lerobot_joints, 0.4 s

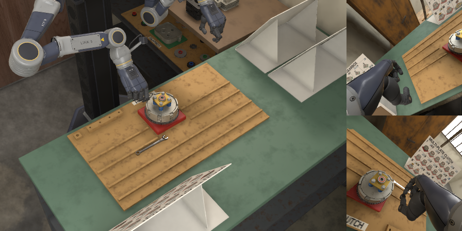R joints 43 74 -115 120 23 -76 93, 417 -114 140, 3 0 -100, 100 0 3, 4, tips 18 33 106, 19 59 109, 6 45 65, -10 42 58, -22 41 53. L joints -5 3 26 136 12 -103 -15, 362 258 202, 0 0 -100, -100 -1 0, 24, tips 16 -20 106, 16 -74 108, 6 -44 74, -10 -40 66, -22 -39 59. Torso joints 632. Base. Camera 1306 -699 1303, -49 42 -76, 61 79 3
{"right_j1.pos": 43.3, "right_j2.pos": 74.4, "right_j3.pos": -115.1, "right_j4.pos": 120.4, "right_j5.pos": 23.2, "right_j6.pos": -76.5, "right_j7.pos": 93.2, "right_grip.pos": 4, "right_thumb_x.pos": 18.0, "right_thumb_y.pos": 33.1, "right_thumb_z.pos": 106.3, "right_index_x.pos": 18.7, "right_index_y.pos": 58.5, "right_index_z.pos": 108.8, "right_middle_x.pos": 6.4, "right_middle_y.pos": 44.8, "right_middle_z.pos": 64.8, "right_ring_x.pos": -10.4, "right_ring_y.pos": 42.0, "right_ring_z.pos": 57.5, "right_little_x.pos": -21.8, "right_little_y.pos": 41.2, "right_little_z.pos": 52.6, "left_j1.pos": -5.0, "left_j2.pos": 2.8, "left_j3.pos": 26.3, "left_j4.pos": 135.8, "left_j5.pos": 11.9, "left_j6.pos": -102.8, "left_j7.pos": -15.0, "left_grip.pos": 25, "left_thumb_x.pos": 16.1, "left_thumb_y.pos": -20.2, "left_thumb_z.pos": 106.4, "left_index_x.pos": 16.3, "left_index_y.pos": -74.4, "left_index_z.pos": 107.9, "left_middle_x.pos": 6.2, "left_middle_y.pos": -43.9, "left_middle_z.pos": 73.9, "left_ring_x.pos": -9.7, "left_ring_y.pos": -40.5, "left_ring_z.pos": 66.1, "left_little_x.pos": -21.5, "left_little_y.pos": -39.0, "left_little_z.pos": 59.5, "t1.pos": 632.2, "forward.pos": 0.0, "left.pos": 0.0, "turn_left.pos": 0.0}

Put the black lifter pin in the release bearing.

{"right_j1.pos": 27.0, "right_j2.pos": 71.2, "right_j3.pos": -107.7, "right_j4.pos": 110.3, "right_j5.pos": 26.3, "right_j6.pos": -82.0, "right_j7.pos": 94.6, "right_grip.pos": 0, "right_thumb_x.pos": 18.4, "right_thumb_y.pos": 35.1, "right_thumb_z.pos": 104.9, "right_index_x.pos": 19.4, "right_index_y.pos": 53.8, "right_index_z.pos": 106.5, "right_middle_x.pos": 6.4, "right_middle_y.pos": 44.9, "right_middle_z.pos": 64.9, "right_ring_x.pos": -10.6, "right_ring_y.pos": 42.2, "right_ring_z.pos": 57.2, "right_little_x.pos": -21.2, "right_little_y.pos": 40.4, "right_little_z.pos": 53.2, "left_j1.pos": -5.0, "left_j2.pos": 2.6, "left_j3.pos": 26.4, "left_j4.pos": 135.9, "left_j5.pos": 12.0, "left_j6.pos": -102.7, "left_j7.pos": -15.0, "left_grip.pos": 25, "left_thumb_x.pos": 16.1, "left_thumb_y.pos": -20.1, "left_thumb_z.pos": 106.4, "left_index_x.pos": 15.9, "left_index_y.pos": -74.5, "left_index_z.pos": 108.2, "left_middle_x.pos": 6.2, "left_middle_y.pos": -43.9, "left_middle_z.pos": 74.0, "left_ring_x.pos": -9.8, "left_ring_y.pos": -40.5, "left_ring_z.pos": 66.2, "left_little_x.pos": -21.3, "left_little_y.pos": -39.0, "left_little_z.pos": 59.5, "t1.pos": 632.6, "forward.pos": -0.1, "left.pos": -0.1, "turn_left.pos": 0.0}
